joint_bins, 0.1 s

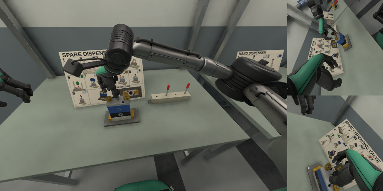R joints 96 24 -75 110 64 -79 50, 460 73 190, 0 1 -100, 81 58 0, 41, tips 10 16 125, 24 71 125, 6 71 125, -10 40 66, -21 40 59. L joints 21 59 26 119 94 -101 -46, 412 347 227, 26 12 -96, -36 93 2, 39, tips 16 -20 124, 24 -74 126, 6 -74 125, -10 -40 66, -22 -39 59. Torso joints 219. Base. Head -8 35. Camera 154 -16 453, 71 -11 -70, -14 -99 2

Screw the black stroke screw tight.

127 135 130 130 130 130 123 86 130 128 128 128 128 128 128 128 128 128 128 128 128 128 128 129 129 126 128 128 129 129 103 128 128 128 128 128 128 128 128 128 128 128 128 128 128 128 128 128 129 128 128 128
